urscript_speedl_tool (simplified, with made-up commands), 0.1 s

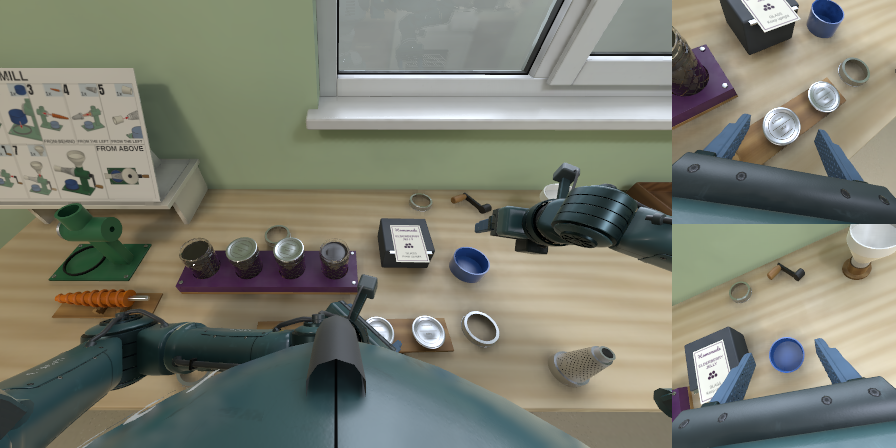R 339 388 343, 13 80 59, 98 0 -21, 80. L 71 478 183, 44 78 44, 71 0 -70, 86. Base. Head 0 47. Camera 562, 0 73 68, 100 0 0

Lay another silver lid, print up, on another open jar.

right: speedl(in_tool([0.000, 0.000, 0.000, 0.00, 0.00, 0.00]), a=5)
right: rq_move(71)
left: speedl(in_tool([-0.030, 0.003, 0.112, 0.00, 0.00, 0.00]), a=5)
left: rq_move(56)
set_base([0.000, 0.000, 0.00])
set_head([0.00, 0.00])
